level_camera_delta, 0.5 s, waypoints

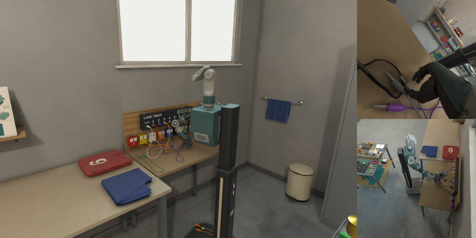R 68 731 1754, -4 100 -8, 87 0 -49, 24, tips 16 26 125, 23 65 126, 6 65 125, -10 40 66, -22 39 59. Base. Camera 1556, 0 26 96, 100 0 0

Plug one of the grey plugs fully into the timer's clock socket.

R498498502502503498498t498502499i500500500m500499499r500500499l500499501
